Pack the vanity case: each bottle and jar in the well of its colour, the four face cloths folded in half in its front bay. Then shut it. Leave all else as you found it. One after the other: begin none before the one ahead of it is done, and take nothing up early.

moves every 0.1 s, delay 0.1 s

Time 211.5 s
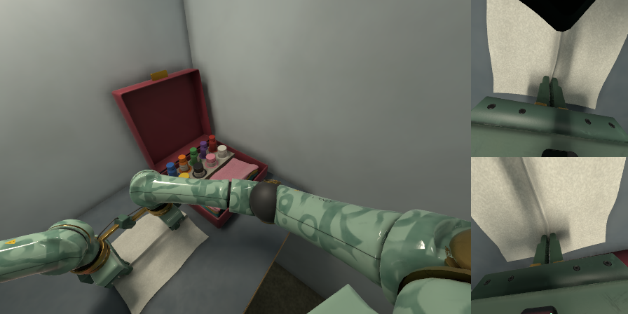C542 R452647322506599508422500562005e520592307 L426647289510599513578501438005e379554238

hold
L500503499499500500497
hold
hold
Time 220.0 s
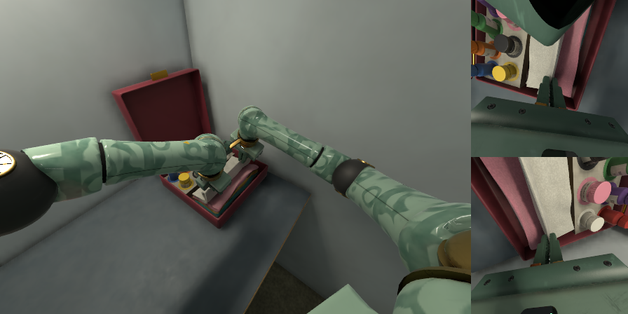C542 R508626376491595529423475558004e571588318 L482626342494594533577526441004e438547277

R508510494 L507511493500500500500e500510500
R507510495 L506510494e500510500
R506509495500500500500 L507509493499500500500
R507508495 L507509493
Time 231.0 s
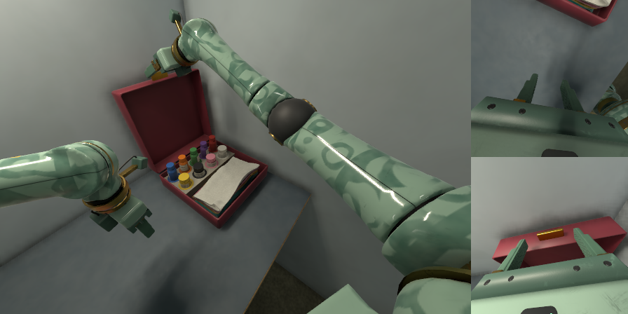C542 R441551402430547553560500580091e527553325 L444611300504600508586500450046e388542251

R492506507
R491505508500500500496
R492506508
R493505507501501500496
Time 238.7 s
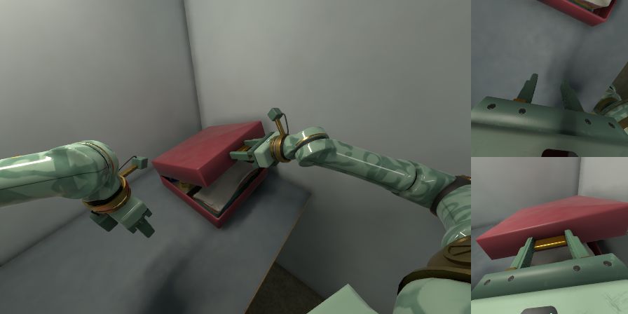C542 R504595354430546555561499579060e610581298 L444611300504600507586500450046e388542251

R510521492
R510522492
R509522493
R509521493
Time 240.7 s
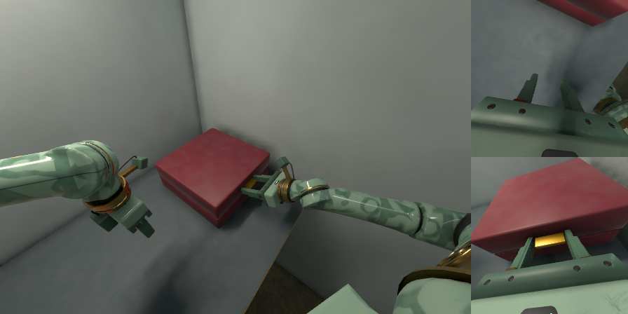C542 R512626348430547554561499579060e614590285 L444611300504600507586500450046e388542251

hold
R502502498
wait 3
R502502498
R502504498
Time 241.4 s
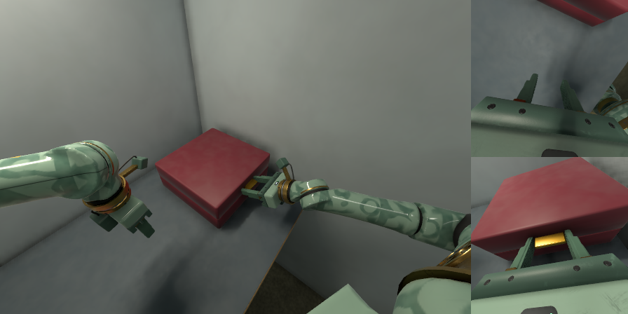C542 R512626348430547554561499579060e614590285 L444611300504600507586500450046e388542251

hold
R501504499
hold
hold
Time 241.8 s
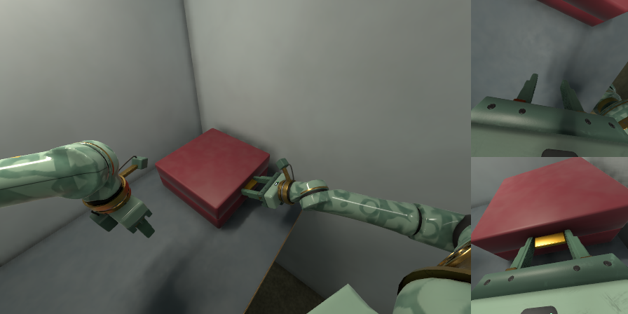C542 R512627348430546554561499579060e613590285 L444611300504600508586500450046e388542251

hold
R502503499499499500525
hold
R501501499
R500500499
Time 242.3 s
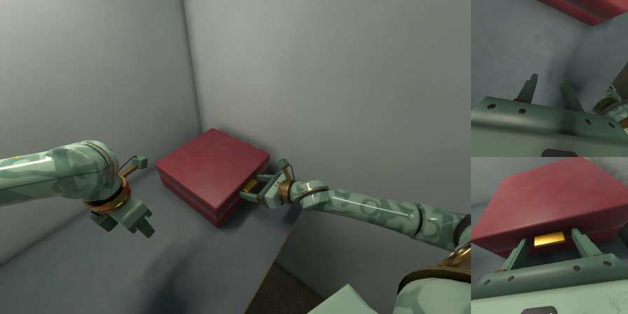C542 R512627348430547554561500579085e614590285 L444611300504600508586500450046e388542251

R502498497
R505495495
R509492493
R511489492
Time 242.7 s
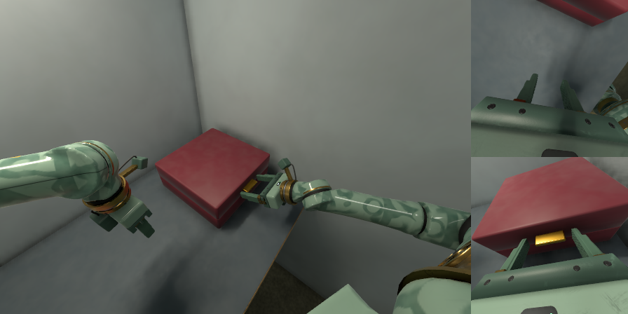C542 R514625346430547553561500580085e616586284 L444611300504600508586500450046e388542251

R510487491
R508483492
R505479493
R503475494
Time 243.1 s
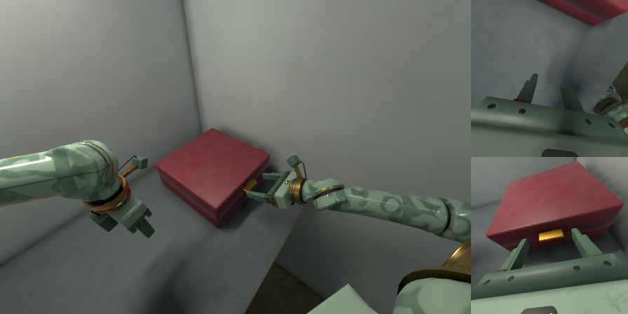C542 R518618343430547553560500580085e621578283 L444611300504600508586500450046e388542251

R502472494
R502472494
R502475495500501500500
R501479495
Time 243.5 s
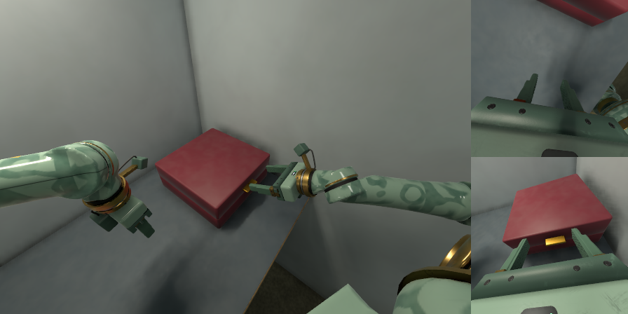C542 R519606340430547553561500580085e624568285 L444611300504600508586500450046e388542251

R500485496500500500500
R500491498
R500495500
R500498499
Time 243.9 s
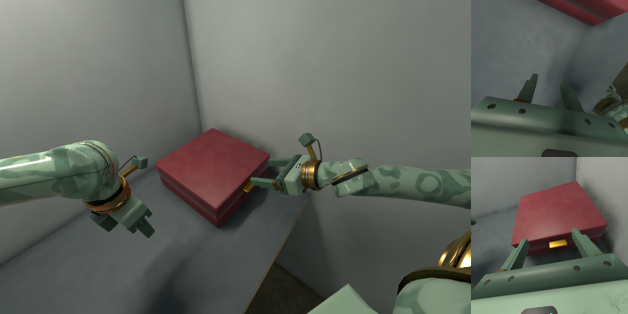C542 R519600339430547554561500579085e625563285 L444611300504600508586500450046e388542251

hold
hold
R500501500
hold
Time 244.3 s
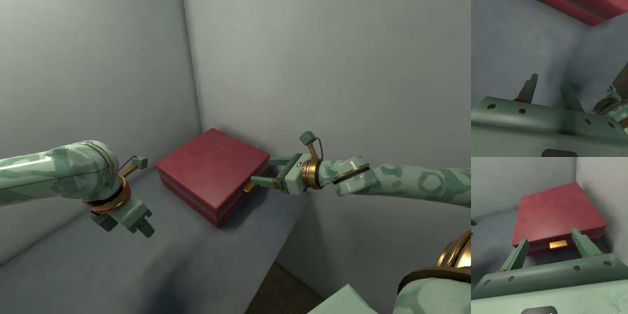C542 R519599339430547554561500579085e625563285 L444611300504600508586500450046e388542251

hold
hold
hold
hold
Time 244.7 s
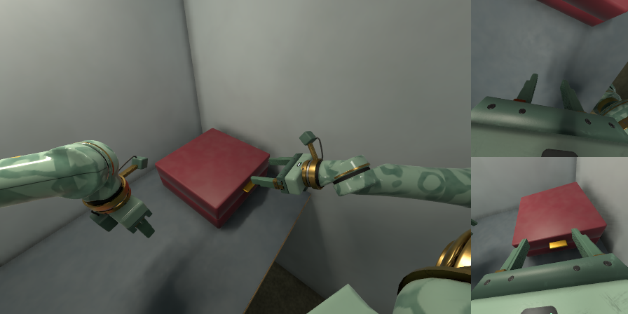C542 R519599339430547554561500579085e625563285 L444611300504600508586500450046e388542251

hold
hold
hold
hold
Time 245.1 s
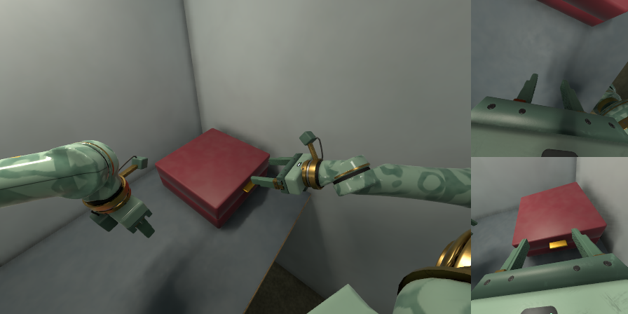C542 R519599339430547554561500579085e625563285 L444611300504600508586500450046e388542251

done
